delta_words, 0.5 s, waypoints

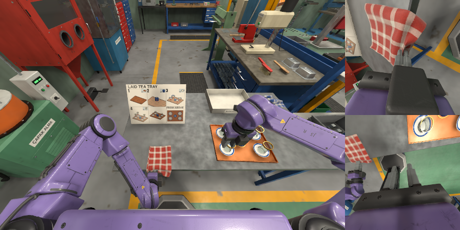R 237 455 223, 0 100 0, 100 0 2, 27. L -100 733 176, -2 77 64, 2 64 -77, 4. Base. Head 0 50. Camera 1541, 0 77 64, 100 0 0

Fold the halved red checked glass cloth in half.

R right 0 L up 4 away 6 tipaway 0 open 3
